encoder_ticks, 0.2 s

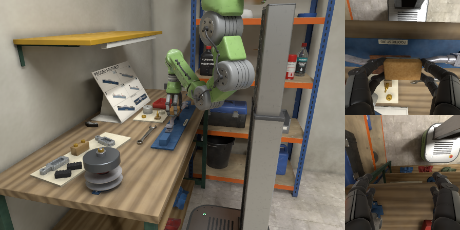R joints 80 -44 88 66 125 142 -45, 137 -519 83, 0 0 -100, 0 100 0, 126, tips 18 -74 147, 18 74 147, -18 74 147, -18 -74 147. L joints -48 -29 68 79 105 165 62, 309 -53 88, 0 0 -100, 0 100 0, 72, tips 18 45 146, 18 -44 146, -18 -44 146, -18 45 146. Torso joints 746. Base. Camera 12 1120 505, 24 -91 -35, -97 -25 -1
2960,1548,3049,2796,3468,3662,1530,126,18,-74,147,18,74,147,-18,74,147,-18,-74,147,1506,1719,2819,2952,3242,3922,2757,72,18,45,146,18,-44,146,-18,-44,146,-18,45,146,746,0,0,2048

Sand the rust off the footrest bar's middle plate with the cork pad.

2960,1548,3049,2796,3468,3663,1530,126,18,-74,147,18,74,147,-18,74,147,-18,-74,147,1506,1722,2811,2957,3244,3919,2760,57,18,-6,127,18,25,109,-18,25,109,-18,-25,108,746,0,0,2048
